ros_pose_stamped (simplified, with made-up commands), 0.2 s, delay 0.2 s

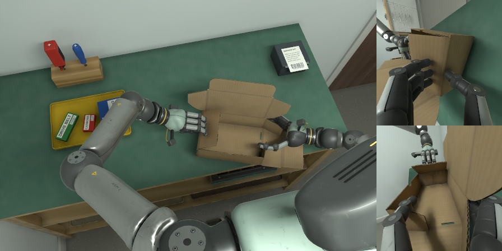R 452 -129 895, 38 92 -10, 92 -38 -4, 100, tips 0 -56 147, 23 61 148, 0 61 148, -23 61 148. L 505 100 911, -21 -78 -59, 19 56 -81, 22, tips 0 20 143, 23 -25 146, 0 -20 145, -23 -20 145. Base. Camera 48 245 2004, 40 -9 -91, -22 -98 0
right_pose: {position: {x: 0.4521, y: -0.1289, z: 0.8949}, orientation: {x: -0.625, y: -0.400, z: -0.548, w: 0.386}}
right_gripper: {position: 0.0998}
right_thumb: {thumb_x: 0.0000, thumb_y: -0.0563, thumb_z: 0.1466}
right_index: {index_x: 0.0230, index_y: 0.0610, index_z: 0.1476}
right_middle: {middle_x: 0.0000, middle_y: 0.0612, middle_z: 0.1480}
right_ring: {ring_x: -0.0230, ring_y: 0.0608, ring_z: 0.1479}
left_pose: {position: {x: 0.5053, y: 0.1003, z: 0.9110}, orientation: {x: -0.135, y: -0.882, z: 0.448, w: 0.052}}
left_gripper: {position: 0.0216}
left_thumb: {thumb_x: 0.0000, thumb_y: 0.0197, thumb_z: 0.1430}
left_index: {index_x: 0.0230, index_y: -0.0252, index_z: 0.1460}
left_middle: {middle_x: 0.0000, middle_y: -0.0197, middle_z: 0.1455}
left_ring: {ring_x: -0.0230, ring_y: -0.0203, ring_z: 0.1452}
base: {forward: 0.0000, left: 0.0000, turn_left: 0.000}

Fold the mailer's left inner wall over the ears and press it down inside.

right_pose: {position: {x: 0.4524, y: -0.1284, z: 0.8921}, orientation: {x: -0.623, y: -0.405, z: -0.552, w: 0.380}}
right_gripper: {position: 0.0971}
right_thumb: {thumb_x: 0.0000, thumb_y: -0.0560, thumb_z: 0.1466}
right_index: {index_x: 0.0230, index_y: 0.0587, index_z: 0.1473}
right_middle: {middle_x: 0.0000, middle_y: 0.0600, middle_z: 0.1478}
right_ring: {ring_x: -0.0230, ring_y: 0.0602, ring_z: 0.1470}
left_pose: {position: {x: 0.5047, y: 0.1004, z: 0.8998}, orientation: {x: -0.133, y: -0.876, z: 0.461, w: 0.056}}
left_gripper: {position: 0.0201}
left_thumb: {thumb_x: 0.0000, thumb_y: 0.0193, thumb_z: 0.1431}
left_index: {index_x: 0.0230, index_y: -0.0216, index_z: 0.1457}
left_middle: {middle_x: 0.0000, middle_y: -0.0201, middle_z: 0.1457}
left_ring: {ring_x: -0.0230, ring_y: -0.0206, ring_z: 0.1455}
